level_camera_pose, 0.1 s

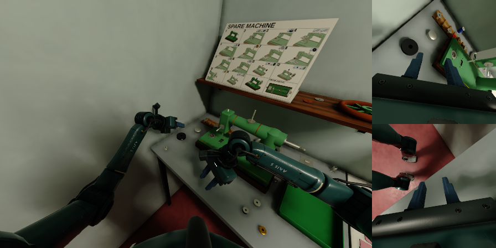R 76 454 251, -39 92 -6, -35 -9 93, 36. L -41 399 522, 58 59 56, 82 -46 -36, 47. Base. Head 4 36. Camera 1345, 0 59 81, 100 0 0
R519614313461592494465491593036 L490600380558559556582454464047 B500500500 E500500

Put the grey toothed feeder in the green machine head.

R523615312454589498470487595036
